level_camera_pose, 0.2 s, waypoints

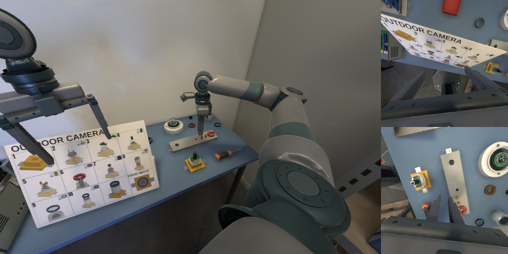R 53 423 528, 0 100 -1, -3 1 100, 23. L -313 262 260, 0 100 0, 72 0 70, 128. Base. Camera 551, 0 60 80, 100 0 0
R513606382500600499497501600023 L422565315500600500572500570128 B500500500

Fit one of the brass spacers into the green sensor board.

R516610393500600500476500597023
